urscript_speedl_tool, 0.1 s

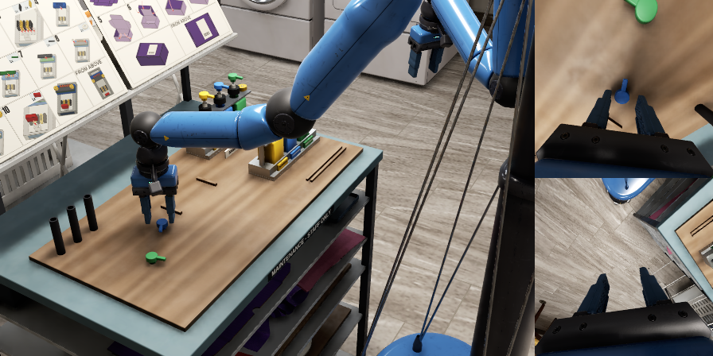R 387 737 1670, -6 99 15, -92 1 -40, 53. L -269 897 1259, -1 100 1, -100 -1 -1, 42. Base. Camera 941, -2 54 84, 100 3 0

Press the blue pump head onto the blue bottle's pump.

speedl(in_tool([0.000, 0.000, 0.000, 0.00, 0.00, 0.00]), a=5) # right
rq_move(111) # right
speedl(in_tool([0.007, -0.006, 0.040, 0.02, 0.08, -0.08]), a=5) # left
rq_move(140) # left
set_base([0.000, 0.000, 0.00])
